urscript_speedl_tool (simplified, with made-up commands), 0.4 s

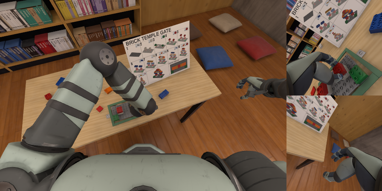R 441 484 275, 0 100 -2, 17 2 98, 44, tips 13 11 104, 20 67 105, 5 68 105, -8 34 55. L -44 652 290, -2 100 1, 31 2 -95, 26, tips 11 -20 104, 20 -58 105, 5 -59 105, -9 -36 47. Base. Head 0 62. Camera 1423, 0 88 47, 100 0 0

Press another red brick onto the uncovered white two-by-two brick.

right: speedl(in_tool([0.000, 0.000, 0.000, 0.00, 0.00, 0.00]), a=5)
right: rq_move(117)
right: set_thumb([0.000, 0.000, 0.000])
right: set_index([0.000, 0.000, 0.000])
right: set_middle([0.000, 0.000, 0.000])
right: set_ring([0.000, 0.000, 0.000])
left: speedl(in_tool([-0.009, -0.002, 0.004, 0.00, 0.00, 0.00]), a=5)
left: rq_move(220)
left: set_thumb([0.000, 0.000, 0.000])
left: set_index([0.000, 0.000, 0.000])
left: set_middle([0.000, 0.000, 0.000])
left: set_ring([0.000, 0.000, 0.000])
set_base([0.000, 0.000, 0.000])
set_head([0.00, 0.00])
